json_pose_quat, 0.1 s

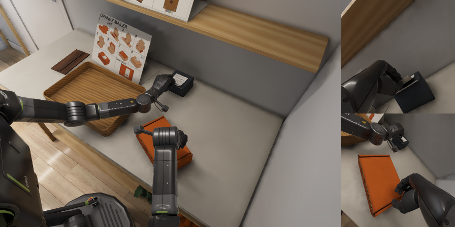R 515 -60 148, -10 -8 -99, 76 64 -13, 20, tips 15 29 124, 21 65 125, 4 65 125, -13 65 122, -27 67 109. L 732 301 102, 72 36 -59, -53 -26 -81, 0, tips 15 -41 123, 21 -53 125, 5 -53 125, -12 -49 121, -28 -51 110. Base. Camera 308 -417 894, 31 54 -78, 87 -49 1
{"right": {"position": [0.515, -0.060, 0.148], "rotation": [0.029, -0.422, -0.904, 0.058], "gripper": 0.020, "thumb": [0.015, 0.029, 0.124], "index": [0.021, 0.065, 0.125], "middle": [0.004, 0.065, 0.125], "ring": [-0.013, 0.065, 0.122], "little": [-0.027, 0.067, 0.109]}, "left": {"position": [0.732, 0.301, 0.102], "rotation": [0.384, -0.757, 0.471, -0.239], "gripper": 0.000, "thumb": [0.015, -0.041, 0.123], "index": [0.021, -0.053, 0.125], "middle": [0.005, -0.053, 0.125], "ring": [-0.012, -0.049, 0.121], "little": [-0.028, -0.051, 0.110]}, "base": [0.000, 0.000, 0.000]}

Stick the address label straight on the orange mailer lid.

{"right": {"position": [0.513, -0.061, 0.149], "thumb": [0.015, 0.030, 0.124], "ring": [-0.013, 0.066, 0.122], "little": [-0.027, 0.068, 0.109]}, "left": {"position": [0.726, 0.299, 0.139], "rotation": [0.420, -0.738, 0.459, -0.263], "thumb": [0.016, -0.048, 0.121], "index": [0.020, -0.048, 0.123], "middle": [0.004, -0.048, 0.123], "ring": [-0.012, -0.048, 0.121]}}
